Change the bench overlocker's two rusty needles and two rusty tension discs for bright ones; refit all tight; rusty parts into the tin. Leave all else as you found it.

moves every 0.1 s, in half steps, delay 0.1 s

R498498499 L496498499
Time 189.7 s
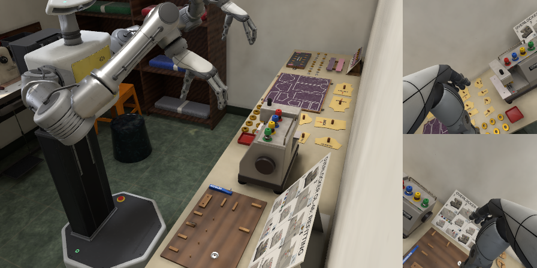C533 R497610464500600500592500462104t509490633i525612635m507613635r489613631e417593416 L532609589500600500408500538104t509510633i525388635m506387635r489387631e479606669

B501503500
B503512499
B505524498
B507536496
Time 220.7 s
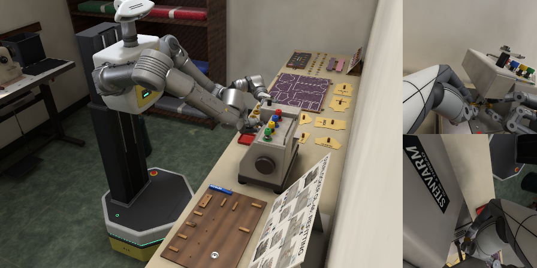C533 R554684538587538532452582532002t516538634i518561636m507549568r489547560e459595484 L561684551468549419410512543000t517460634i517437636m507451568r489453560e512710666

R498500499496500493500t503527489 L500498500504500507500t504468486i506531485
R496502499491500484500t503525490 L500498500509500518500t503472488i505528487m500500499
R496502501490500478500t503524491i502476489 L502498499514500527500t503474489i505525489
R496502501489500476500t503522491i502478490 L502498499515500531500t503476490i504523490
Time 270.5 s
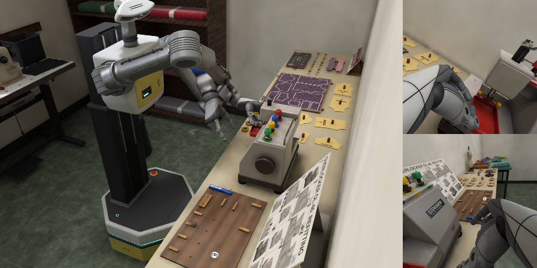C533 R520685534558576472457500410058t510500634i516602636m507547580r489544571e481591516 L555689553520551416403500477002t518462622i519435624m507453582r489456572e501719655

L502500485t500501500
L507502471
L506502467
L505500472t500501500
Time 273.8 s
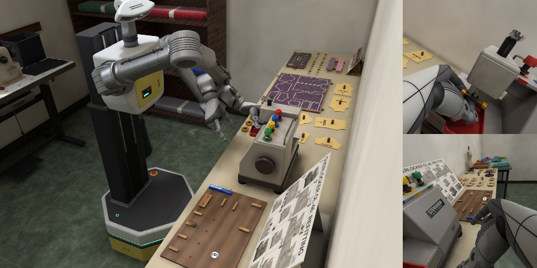C533 R520685534558576472457500410058t510500634i516602636m507547580r489544571e482591516 L558689543520551416403499477000t519454621i520445622m507452568r489454561e502717647

L497502497t503475485m500499499
L497504497t502476486i505523483
Lt502479489i505520486
L496502495t501482491i503517489m500500501r500500501
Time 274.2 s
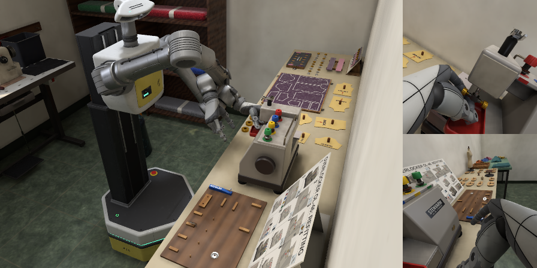C533 R520685534558576472457500410058t510500634i516602636m507547580r489544571e482591516 L558690544520550416403500477000t519454620i520446622m507451568r489454560e502718647

L496504495t501486494i503514492m500501502r500501502e504496501
Lt500489496i502511495m500501503r500501503
Lt500493497i501507497m500501503r500501503
L496504495t500497499i501503499m500500503r500501503
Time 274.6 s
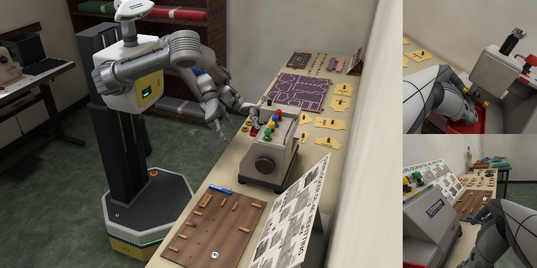C533 R520685534558576472457500410058t510500634i516602636m507547580r489544571e482591516 L558690544520550416403500477000t519454621i520445623m507453570r489455563e502717648

Lt499499500i500501500m500500504r500501503
L499502496t500498500i500503499m500500504r500501503
L498500499t500496499i500505498
L498502501t500495498i501506497
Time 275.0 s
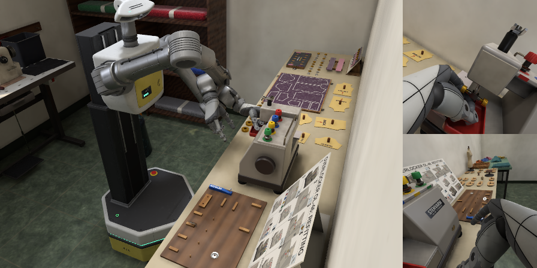C533 R520685534558576472457500410058t510500634i516602636m507547580r489544571e482591516 L558691543520551416403500477000t519455622i520444623m507453574r489456566e502717648

Lt500494497i501507496
Lt500493497i501508496
Lt501492497i502508496
Lt501491497i502509495
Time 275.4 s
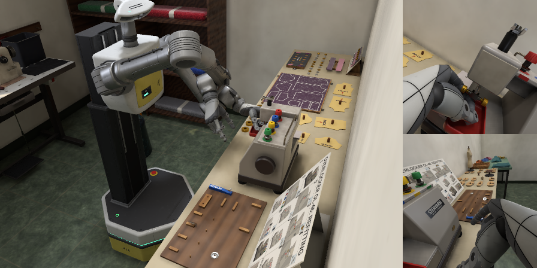C533 R520685534558576472457500410058t510500634i516602636m507547580r489544571e482591516 L558691543520551416403500477000t519455622i520446623m507453574r489456566e502717648

Lt500493497i501507496
Lt500499499i500500498m500500502r500500502
Lt499506500i499493500m500501504r500501503
Lt499508501i499491501m500501505r501501504
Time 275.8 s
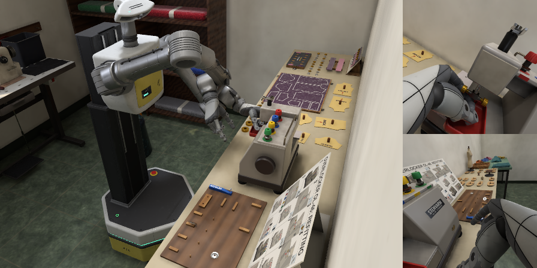C533 R520685534558576472457500410058t510500634i516602636m507547580r489544571e482591516 L558691543520551416403500477000t519456621i520443623m507453575r489456568e502717648

Li499493501r500500503
Lm499500504r500500503
Lm499499505
Lr500500502
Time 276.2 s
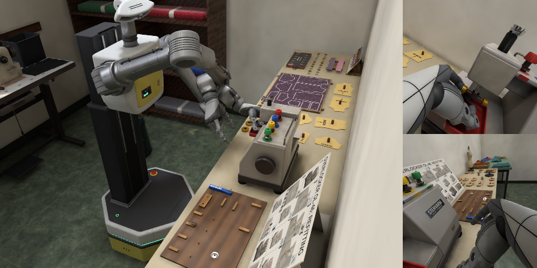C533 R520685534558576472457500410058t510500634i516602636m507547580r489544571e482591516 L557691543520551416403500477001t517463622i519436624m507455577r489457572e502717648

Lm499498505
Lm499498505
Lm500498505r500500499
Lm500498505
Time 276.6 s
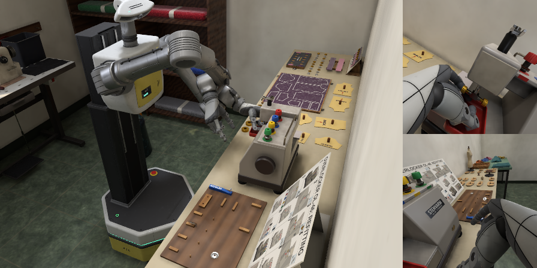C533 R520685534558576472457500410058t510500634i516602636m507547580r489544571e482591516 L557691543520551417403500477002t517463622i519435624m506454579r489457572e502717648

Lm500498505
Lm500498505
hold
L501502502m500498505
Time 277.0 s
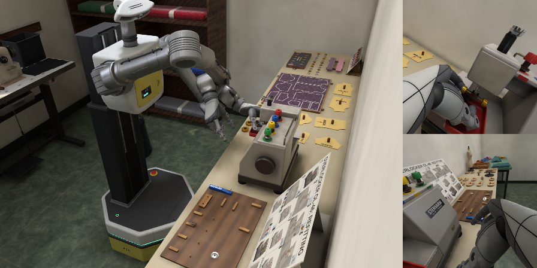C533 R520685534558576472457500410058t510500634i516602636m507547580r489544571e482591516 L557691543520551417403500476002t517463622i519435624m507453580r489457572e502717648

L498498509
L495494520
L493494529m499499501
L491494534
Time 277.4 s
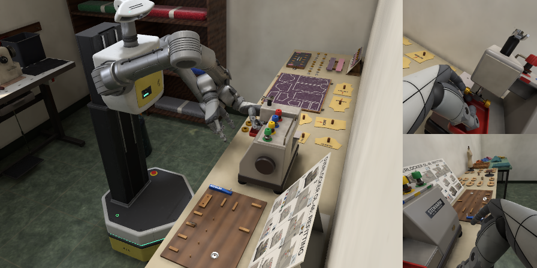C533 R520685534558577472457500410058t510500634i516602636m507547580r489544571e482591516 L557690547520551416403500477003t517463622i519435624m507452584r489457572e502718650

L488494539m500500498
L489494530m500500498
L495496514m500501498
L499498502m500501498
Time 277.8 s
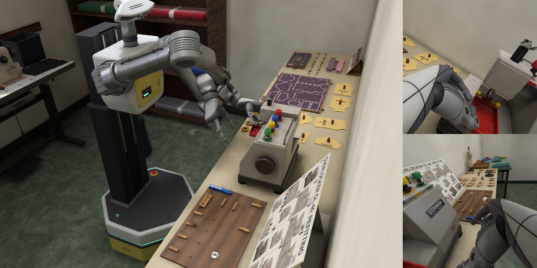C533 R520685534558576472457500410058t510500634i516602636m507547580r489544571e482591516 L555689553520551416403500477003t517463622i519436624m506452582r489457572e500719655

hold
hold
L515490519502514499500e529482540
L530480535502530499500e550466578
L537474546500536500500e556454592
